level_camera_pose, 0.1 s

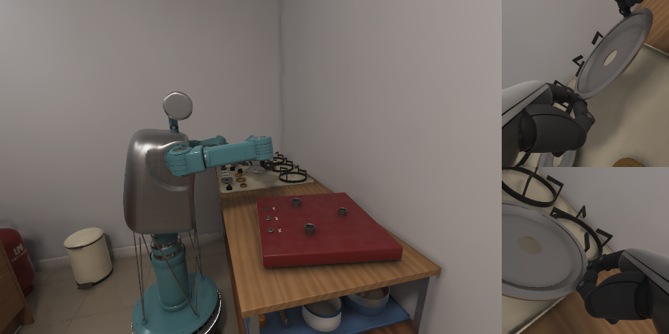R 64 421 1258, -5 99 9, 87 0 49, 0, tips 32 78 95, 29 110 122, 5 40 64. L -76 430 1421, 13 98 14, -95 16 -27, 0, tips 33 -78 95, 28 -109 121, 5 -40 64. Base. Camera 529, -1 29 96, 100 5 0
R516605564495599509587500549000t500500500i500500500m500500500 L481608605513598514405516473000t500500500i500500500m500500500 B500500500

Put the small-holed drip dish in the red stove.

R515605565494599509586500550000i506498500 L481607605513598514405516474000i505495497m500501500 B499494493
